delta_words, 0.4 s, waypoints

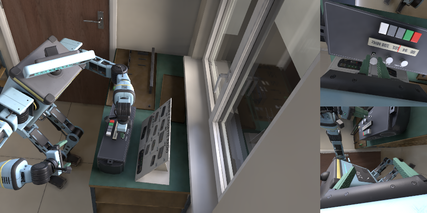R -301 1229 731, 26 52 81, 17 80 -57, 108. L -42 1306 927, 1 100 -1, 9 1 100, 21. Base. Camera 1461, 10 75 66, 99 -13 0

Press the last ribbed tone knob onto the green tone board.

L right 1 down 9 away 1 close 8 B500500500
